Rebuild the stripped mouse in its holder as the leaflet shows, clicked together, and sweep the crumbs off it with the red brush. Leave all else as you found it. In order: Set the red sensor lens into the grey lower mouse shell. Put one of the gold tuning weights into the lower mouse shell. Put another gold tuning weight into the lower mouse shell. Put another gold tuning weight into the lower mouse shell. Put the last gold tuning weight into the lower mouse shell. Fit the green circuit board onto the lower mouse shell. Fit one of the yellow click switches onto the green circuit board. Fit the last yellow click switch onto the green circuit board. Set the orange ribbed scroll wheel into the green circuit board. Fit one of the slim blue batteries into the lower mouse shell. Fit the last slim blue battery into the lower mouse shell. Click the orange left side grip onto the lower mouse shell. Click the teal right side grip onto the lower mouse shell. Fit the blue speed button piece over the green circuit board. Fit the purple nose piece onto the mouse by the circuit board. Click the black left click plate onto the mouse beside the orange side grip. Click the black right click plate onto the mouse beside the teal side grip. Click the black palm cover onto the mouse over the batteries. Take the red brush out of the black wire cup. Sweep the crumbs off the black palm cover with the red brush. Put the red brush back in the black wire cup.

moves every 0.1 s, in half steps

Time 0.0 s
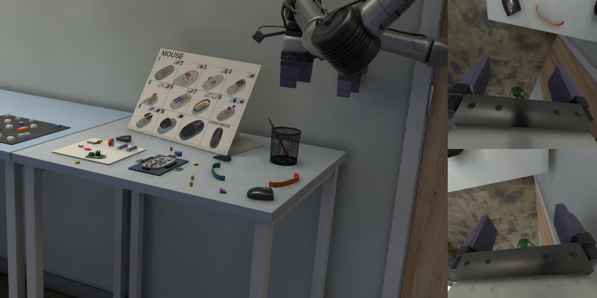C515 R599584730500600500544500590094e674543698 L547563634500600500544500590094e558527553

L500500500500500500460
R510500485502504504500 L507502487500504498460
R522502460507510511500 L522508466498510496460
R541506438507514511500 L534514443496514496460
R554504433503516508500 L539514434495516493460
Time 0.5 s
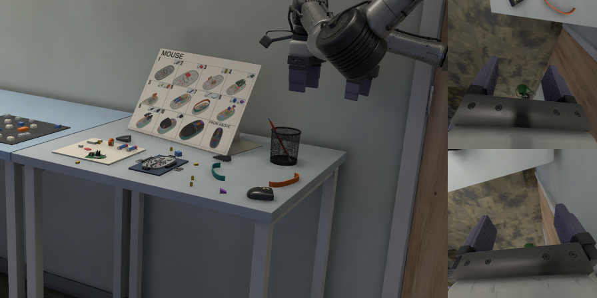C515 R605584720494600504551500586094e683545691 L552565625503600498551500586066e559528547

R563502436502518504500 L542514428495520493460
R573504436500520500500 L547516423495522493465
R582506430498520498500 L552520415493522491500
R588506429498520498500 L554520409493524491500
R590506429498518496500 L554520407493526491500
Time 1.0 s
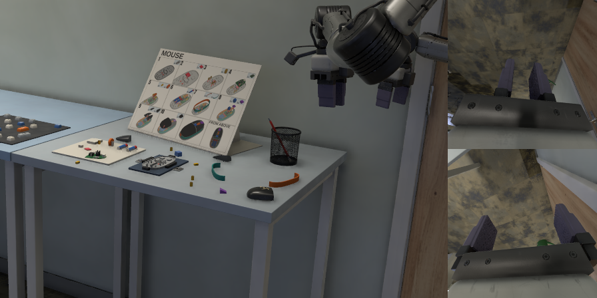C515 R628585702494600505566500575094e704544673 L566569602509599492569500573027e564527527

R590506427498518496500 L557520406493526493500
R590504427498516498500 L557518406491526493500
R592504428496514498500 L555518405491526493500
R588504433496512498500 L552518411491524493500
R583506437496510498500 L550518413490522495500
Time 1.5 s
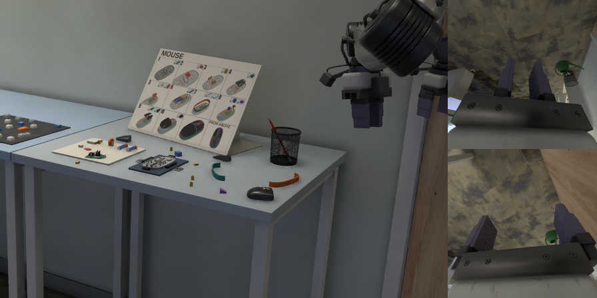C515 R652586683497600503576500565094e727532652 L581575577512597481584500554027e570519507

R579504440498508498500 L547518419492522495500
R575504444498506498500 L542516426492520495500
R564504451496504498500 L537512436492516497500
R555502460496502496500 L532510445494514497500
R537502474 L522508464496510498500
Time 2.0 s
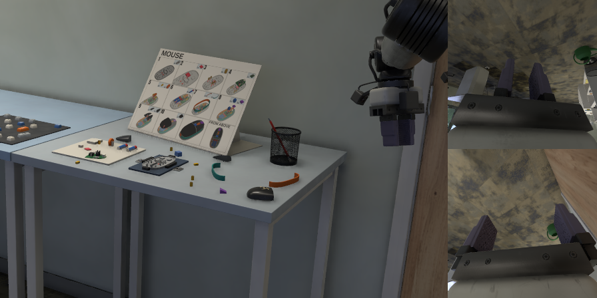C515 R671587670500600500579500561094e741516639 L592578559512596473592500539027e574512494

R515502488 L508504485
hold
hold
hold
B502500498
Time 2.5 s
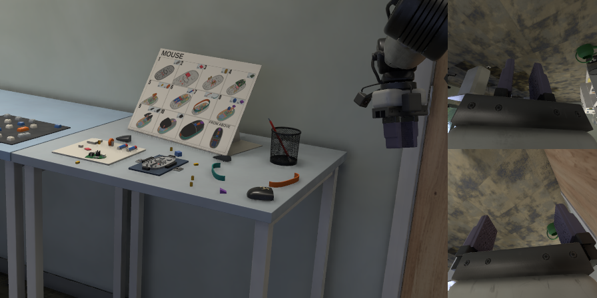C515 R672588669500600500579500562094e742514638 L593579558511596473592500539027e575511493

B507500494
B515500488
B523500482
B530500475
B536501470
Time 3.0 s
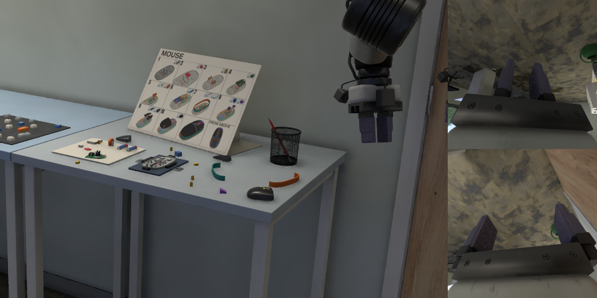C515 R666588673500600500583500556094e736514637 L580579568510596472595500532027e561511502

B543503465
B549504461
B554505457
B558508453
B562511449
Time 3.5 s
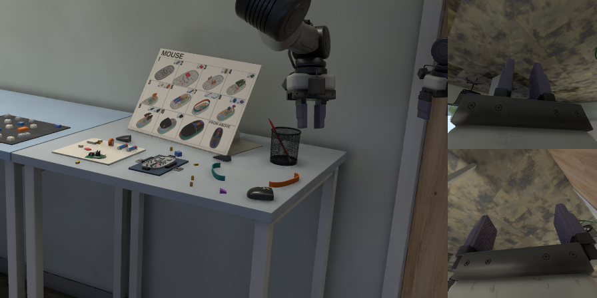C515 R652587680500600500590500544094e714514635 L551579589506596471598500518027e520511529

B565514448
B567517446
B567520445
B566523445
B564525446
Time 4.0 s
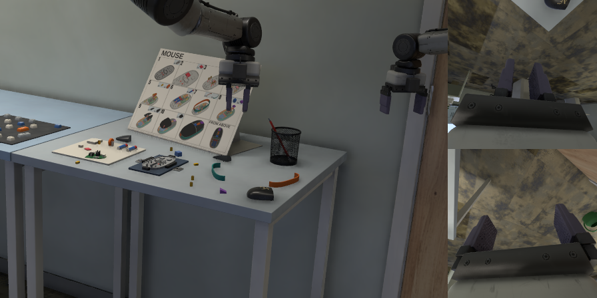C515 R627588690500600500597500522094e681514633 L508578624499595470600500496027e470511568

B562527447
B558529449
B553529452
B549529455
L502500500 B543528459
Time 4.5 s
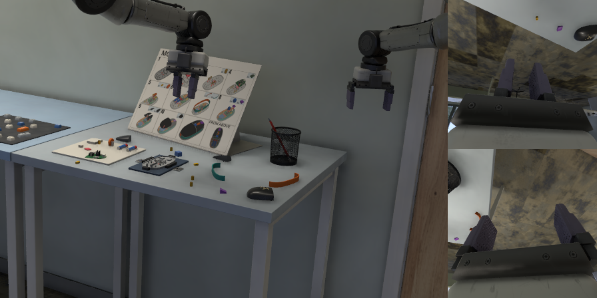C515 R605587697500600500600500504094e648514630 L476578653493596471597500477027e427511608

B537526463
B531523468
B525520473
B520516478
B514512484
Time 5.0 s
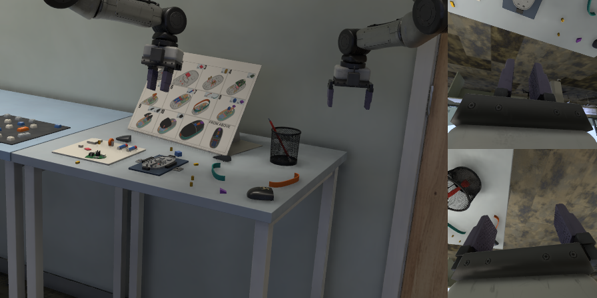C515 R593588699500600500600500493094e626514629 L460578670490595472594500467027e405511632

B508507491
hold
hold
hold
hold
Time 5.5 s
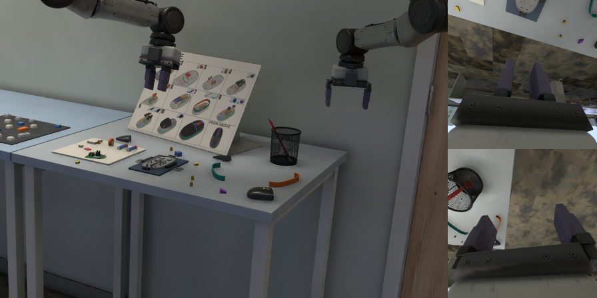C515 R592588699500600500600500492094e623514629 L459578671490595472594500466027e402511635

hold
hold
L498502502
L487512511504504498500
L474524521508510497500
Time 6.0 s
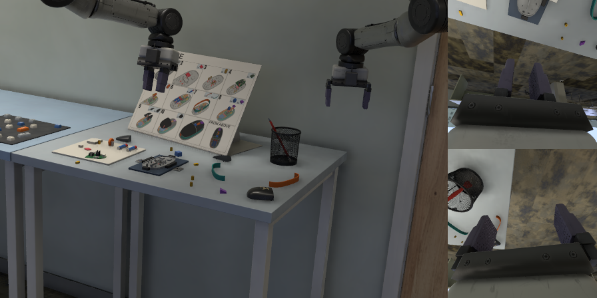C515 R592588699500600500600500492094e623514629 L458580672490596473594500465027e402511635

L456540533513514495500
L443552544515518494500
L436556551517520492500
L436556553517520490500
L436556551517520490500
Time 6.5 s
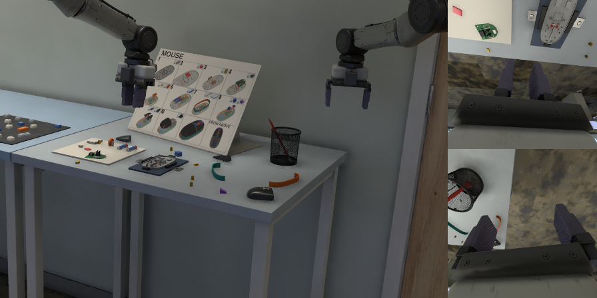C515 R592588699500600500600500492094e623514629 L441595685494599490585500448027e399507636

L436556549517520490500
L438556550517520488500
L438556550517520488500
L438556550515520488500
L438556550515520488500
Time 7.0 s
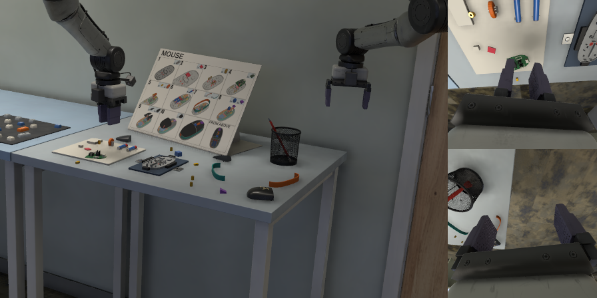C515 R592588699500600500600500492094e623514629 L425609697504600504575500434027e399508640

L440554550514520485500
L443554544511520487500
L458550532511514491500
L478542518506508497500
L491526505
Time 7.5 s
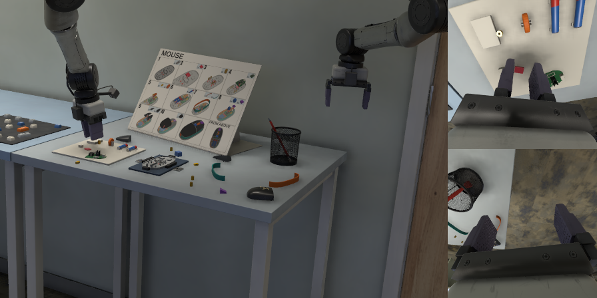C515 R592588699500600500600500492094e623514629 L412624707515598513565500424027e403514650

L498508502500502500500
hold
hold
hold
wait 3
L500502498
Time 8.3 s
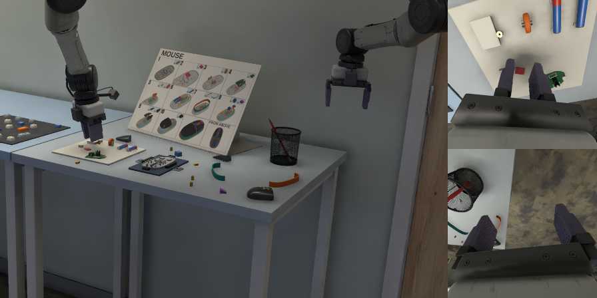C515 R592588699500600500600500492094e623514629 L412624707515598513564500424027e403515651

hold
hold
hold
L500512500
L500524500
L500524500
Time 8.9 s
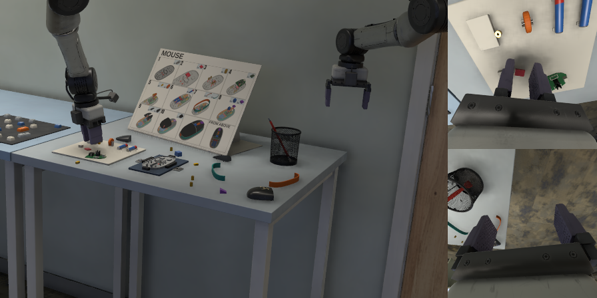C515 R592588699500600500600500492094e623514629 L412627707515598513564500424027e405517652

L500520500
L498514500
L500510500
hold
hold
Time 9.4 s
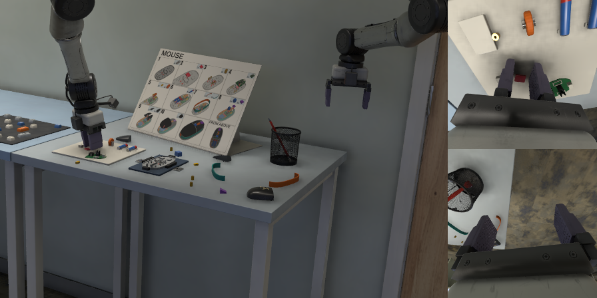C515 R592588699500600500600500492094e623514629 L412631707515598513564500424027e407519653

L500500500500500498473
hold
L500502500500500500500
hold
hold
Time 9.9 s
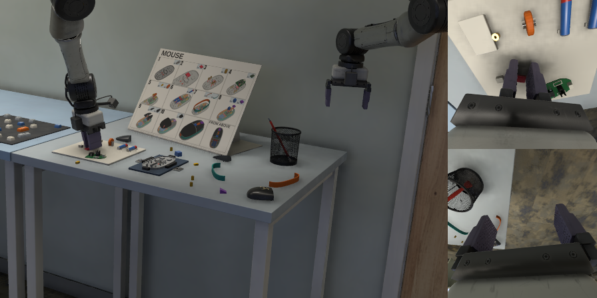C515 R592588699500600500600500492094e623514629 L412631707516598513564500424018e407519653

hold
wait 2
L500478500
L504458498
L523450490500494500500
L553456480500488500500
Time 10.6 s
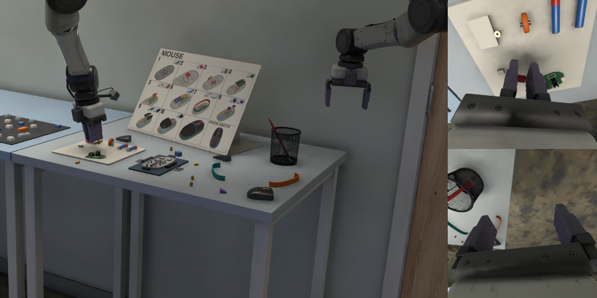C515 R592588699500600500600500492094e623514629 L414623706515598513566500425017e403515649

L582476467500482500500
L599494460500478498500
L609500458500478498500
L609502456500478500500
L609502456500476500500
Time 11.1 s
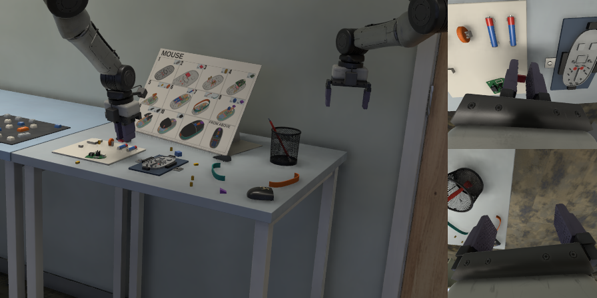C515 R592588699500600500600500492094e623514629 L441620696512598516579500438017e407518637

L605500457500476500500
L599500460500478500500
L586504465500480500500
L559520476500486500500
L529536489e528524499
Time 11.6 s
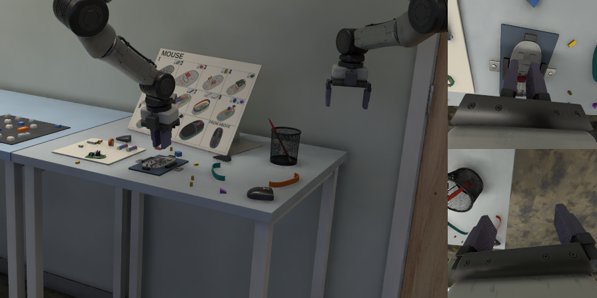C515 R592588699500600500600500492094e623514629 L465622686509598518589500455017e420528627

L508530497e515514508
L500516500e506506505
Le502502502
hold
hold
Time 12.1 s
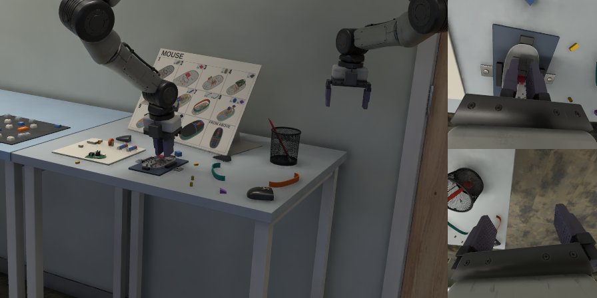C515 R592588699500600500600500492094e623514629 L466627686509598518589500455017e422530628

hold
hold
L502506500512498479500
L502508498520498462500
L496508496515500471500
L498506502
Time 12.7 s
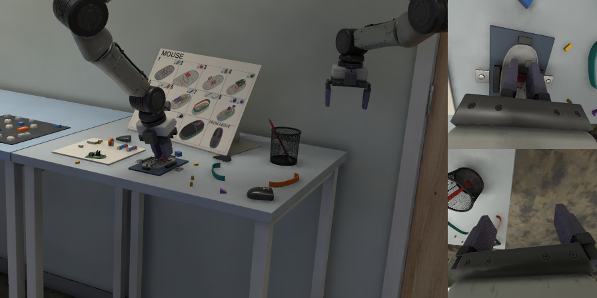C515 R592588699500600500600500492094e623514629 L466628686526592528588488455017e419527628

L500504502
L496500498
L492500497500500502500
L494502497497500506500
L500506500490500519500
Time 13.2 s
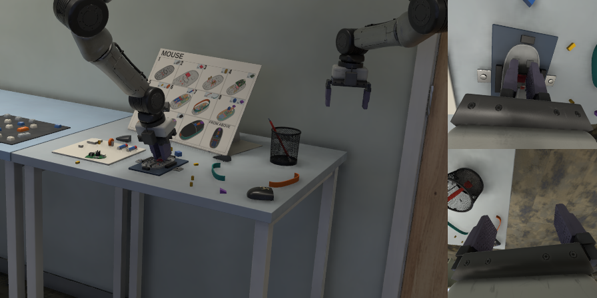C515 R592588699500600500600500492094e623514629 L465629686523594526589491455017e419527628

L504510500485500531500
L504508500487500525500
L504506500
L502504502498500504500
hold
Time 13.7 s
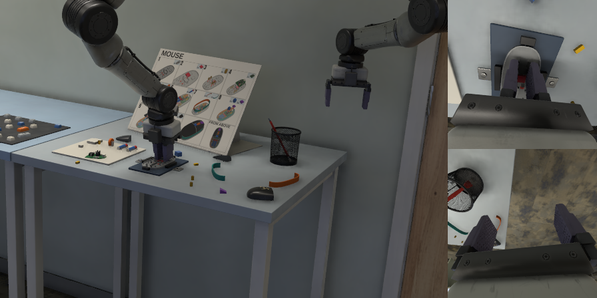C515 R592588699500600500600500492094e623514629 L466630686509598518589500455017e424531628

hold
hold
L500500500500500500500
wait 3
L500500500500500500510
L500500500500500500505
hold
hold
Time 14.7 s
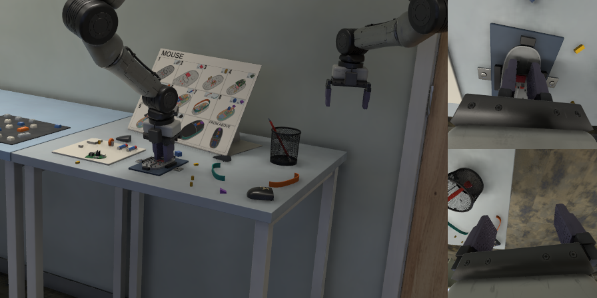C515 R592588699500600500600500492094e623514629 L466630686509598518589500455020e424531628

hold
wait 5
L500500502502500498500
hold
hold
hold
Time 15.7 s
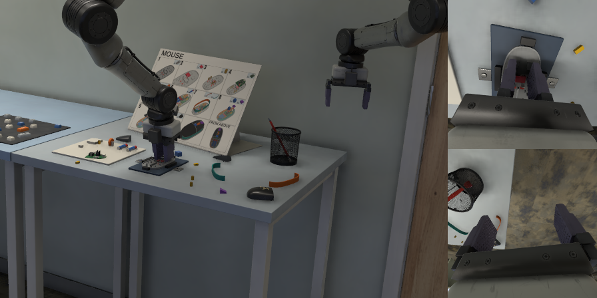C515 R592588699500600500600500492094e623514629 L466630686509598519589500455022e424531628

L500478500
L501458506
L504458535
L510468572
L515482602502498498500
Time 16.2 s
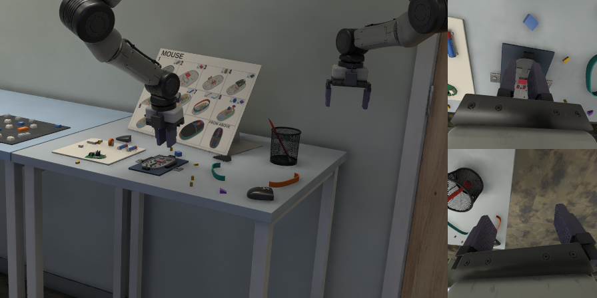C515 R592588699500600500600500492094e623514629 L467621697509598519590500455022e422530631

L517494617
L515500616502500498500
L515502606
L508514571
L506524537
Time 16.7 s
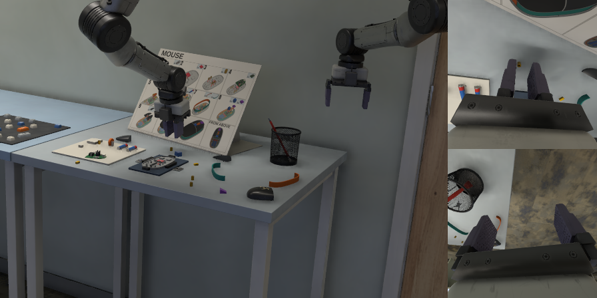C515 R592587699500600500600500492094e623514629 L470623723510597520590500456022e429537651

L503520512
L500506504502500500500
L498500500
hold
hold
hold
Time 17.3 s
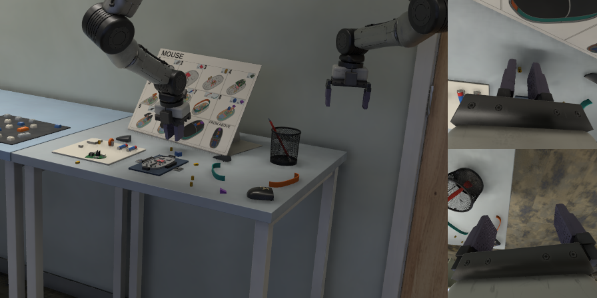C515 R592588699500600500600500492094e623514629 L470625724510597521590500456022e431538653

L498512498
L496524498
L498526498
L500520500
L500514502
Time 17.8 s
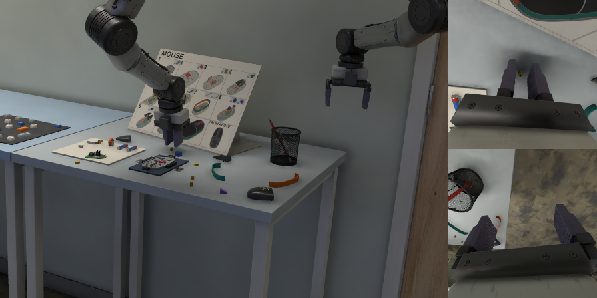C515 R592588699500600500600500492094e623514629 L470629723510597521590500456022e433540654

L500510502
hold
hold
L500500500500500500478
hold
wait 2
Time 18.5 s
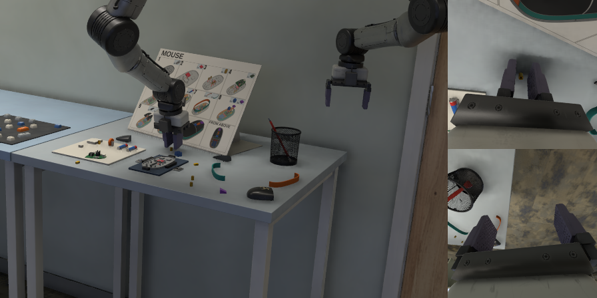C515 R592588699500600500600500492094e623514629 L470631723510597521590500456020e433540654

hold
hold
hold
hold
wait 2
L500480500
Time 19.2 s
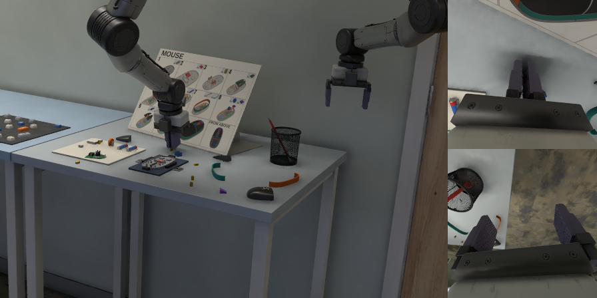C515 R592588699500600500600500492094e623514629 L470630723510597521590500456006e433540654

L498456496
L492446479
L486448458
L478468425e454468441
L469490396
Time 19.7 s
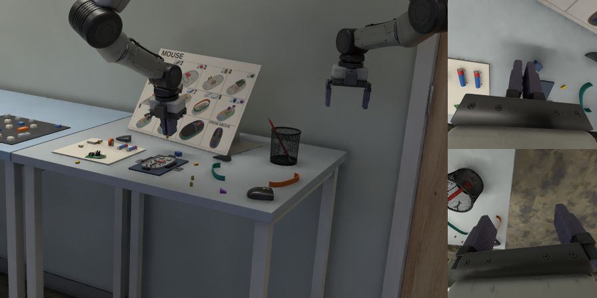C515 R592588699500600500600500492094e623514629 L466619711510597521590500456006e424534644

L465500381
L466502384
L467502394
L470504406
L481518436
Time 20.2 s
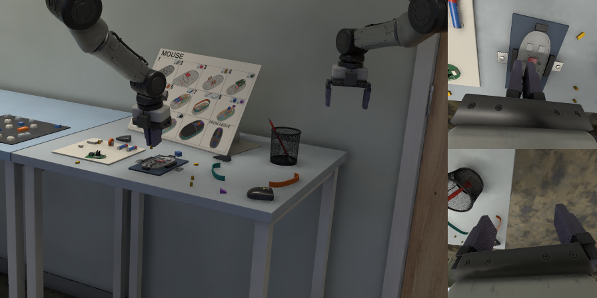C515 R592588699500600500600500492094e623514629 L459619684510597521590500456006e416523624

L492534467
L497530488
L498516496
L498506500
hold
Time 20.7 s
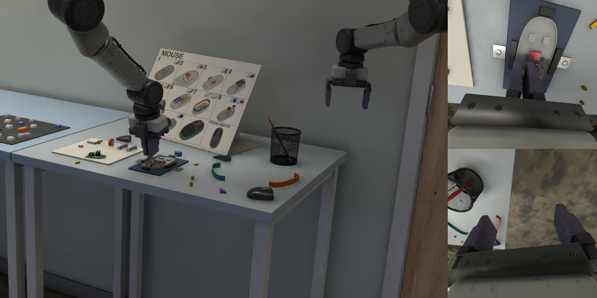C515 R592588699500600500600500492094e623514629 L457625680510597521590500456006e417524622

hold
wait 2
L500504500
L500508500
L500512500
L500516500
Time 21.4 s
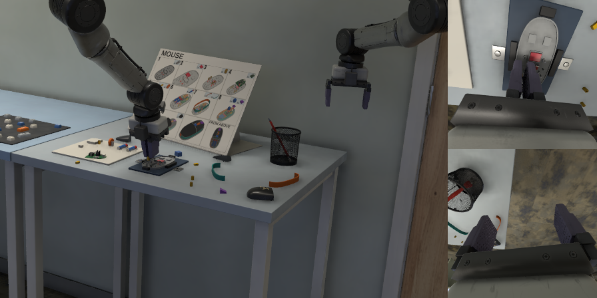C515 R592588699500600500600500492094e623514629 L457626680510597521590500456006e418524623

L500514500
L500508500
L498504500
hold
L500502500
hold
L500502500500502500510
